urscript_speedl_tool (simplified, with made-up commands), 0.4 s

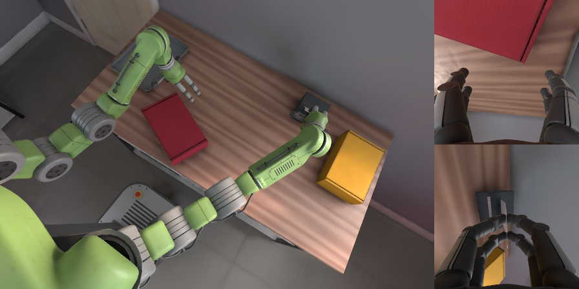R 429 791 384, 40 64 66, 33 -77 55, 0, tips 18 -6 144, 18 6 145, -18 6 146, -18 -5 145. L -81 811 499, 27 96 3, -70 18 69, 126, tips 18 74 146, 18 -74 147, -18 -74 146, -18 74 146. Base. Camera 947, 7 95 31, 100 -7 0

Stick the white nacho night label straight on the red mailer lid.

right: speedl(in_tool([0.002, 0.031, -0.028, 0.00, 0.00, 0.00]), a=5)
right: rq_move(255)
right: set_thumb([0.000, 0.000, 0.000])
right: set_index([0.000, 0.000, 0.000])
right: set_middle([0.000, 0.000, 0.000])
right: set_ring([0.000, 0.000, 0.000])
left: speedl(in_tool([-0.001, 0.000, 0.001, 0.00, 0.00, 0.00]), a=5)
left: rq_move(0)
left: set_thumb([0.000, 0.000, 0.000])
left: set_index([0.000, 0.000, 0.000])
left: set_middle([0.000, 0.000, 0.000])
left: set_ring([0.000, 0.000, 0.000])
set_base([-0.001, 0.000, 0.000])
